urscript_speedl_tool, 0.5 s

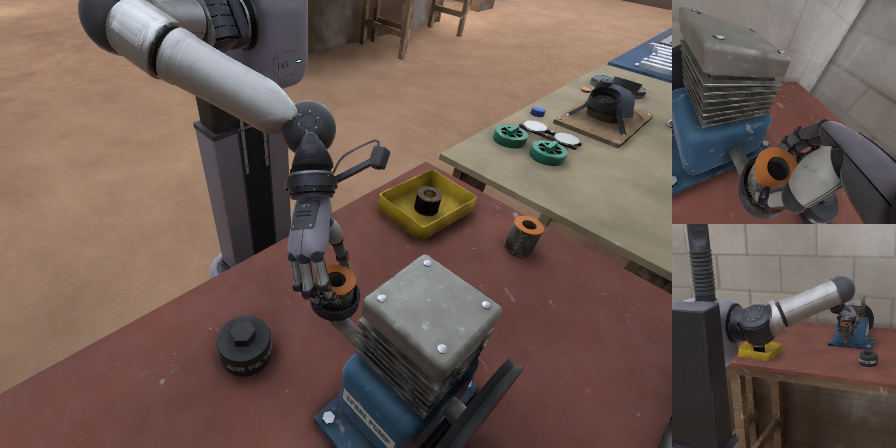R 20 395 330, 37 91 -16, -35 -3 -94, 44, tips 12 7 104, 18 63 105, 3 65 105, -10 59 102. Camera 532, 3 66 75, 100 -5 0

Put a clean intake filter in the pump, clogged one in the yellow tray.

speedl(in_tool([0.008, 0.016, -0.095, 0.04, -0.06, -0.14]), a=5)
rq_move(83)
set_thumb([0.000, -0.040, 0.002])
set_index([0.000, 0.025, 0.002])
set_middle([-0.002, 0.021, 0.004])
set_ring([0.000, 0.014, 0.000])
